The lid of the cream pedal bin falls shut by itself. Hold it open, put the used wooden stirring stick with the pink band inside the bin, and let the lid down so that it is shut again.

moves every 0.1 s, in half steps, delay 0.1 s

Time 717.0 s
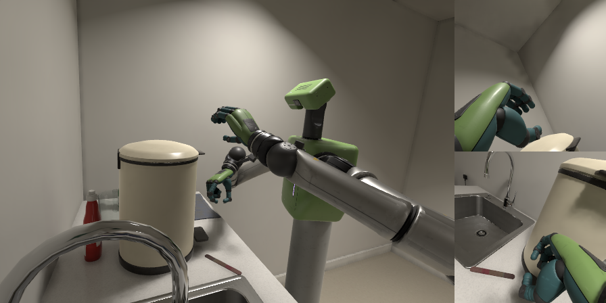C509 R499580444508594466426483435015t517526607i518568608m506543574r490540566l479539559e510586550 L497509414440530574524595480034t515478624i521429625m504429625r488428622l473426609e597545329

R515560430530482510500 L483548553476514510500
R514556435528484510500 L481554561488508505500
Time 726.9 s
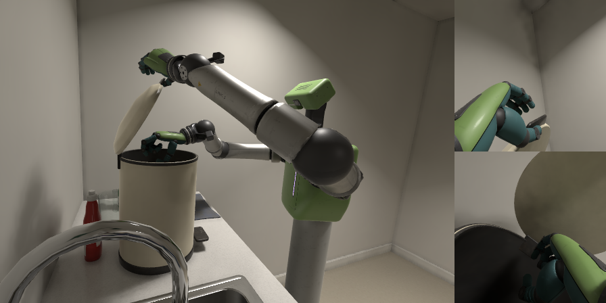C509 R441539432453583470429444458019t517524607i517570608m506544574r490539565l479539559e493543536 L445473431459543580562578490034t515477624i521429625m504429625r488428622l473426609e539512345

R556426536497500503500r500501501e503464528
R560426537496500507500e504468532 Lt500499500
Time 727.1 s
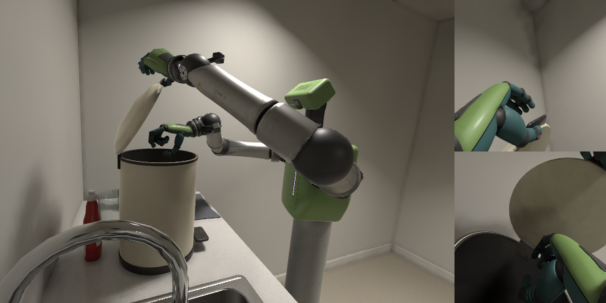C509 R448529436452582469430442458019t517523607i517571608m506544574r490540565l479539559e493538541 L445473431459543580562578490034t515477624i521429625m504429625r488428622l473426609e539512345

R562426540493500511500e506470533
R566424539492500514500e508472533
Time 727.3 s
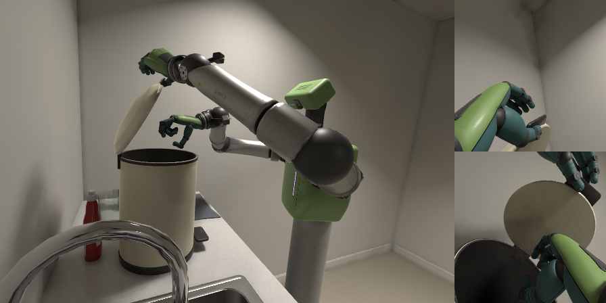C509 R455521440448579467432439460019t517523607i517571607m506544574r490540566l479539559e494535544 L445473431459543580562578490033t515477624i521429625m504429625r488428622l473426609e539512345

R566426541491500516500e508472533
R564426538489500516500e510470532
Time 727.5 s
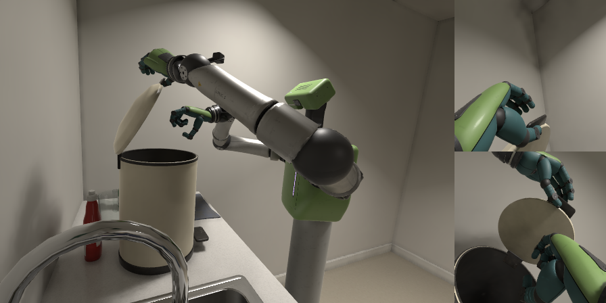C509 R460515444445576465435435461019t517523607i517571607m506544574r490540566l479539559e494533546 L445473431459543580562578490033t515477624i521429625m504429625r488428622l473426609e539512345

R564426538489498516500 L509506505499500504500
R564428538491498516500 L526516511496500507500
